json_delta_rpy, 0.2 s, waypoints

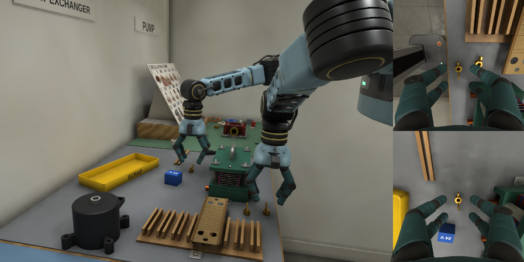R 590 -107 52, 0 0 -100, -100 1 0, 41, tips 19 -28 131, 19 28 131, -19 28 131, -19 -28 131. L 355 109 53, 0 0 -100, 100 -1 0, 40, tips 18 28 131, 19 -28 131, -19 -28 131, -19 28 131. Base. Camera 420 773 374, 17 -95 -25, -98 -18 3

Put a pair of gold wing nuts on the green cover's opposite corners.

{"right": {"position": {"x": 0.8, "y": -0.3, "z": -20.6}, "rotation": {"roll": 0.3, "pitch": -0.3, "yaw": 1.0}, "grip": 0.26, "thumb": {"thumb_x": 0.0, "thumb_y": 4.8, "thumb_z": 0.0}, "index": {"index_x": 0.0, "index_y": -5.9, "index_z": 0.0}, "middle": {"middle_x": 0.0, "middle_y": -4.9, "middle_z": 0.0}, "ring": {"ring_x": 0.0, "ring_y": 4.8, "ring_z": 0.0}}, "left": {"position": {"x": -0.1, "y": -0.1, "z": -20.9}, "rotation": {"roll": 0.0, "pitch": 0.1, "yaw": 2.9}, "grip": 0.27, "thumb": {"thumb_x": 0.0, "thumb_y": -4.8, "thumb_z": 0.0}, "index": {"index_x": 0.0, "index_y": 4.9, "index_z": 0.0}, "middle": {"middle_x": 0.0, "middle_y": 4.9, "middle_z": 0.0}, "ring": {"ring_x": 0.0, "ring_y": -4.9, "ring_z": 0.0}}, "base": {"forward": 0.0, "left": 0.1, "turn_left": 0.0}}
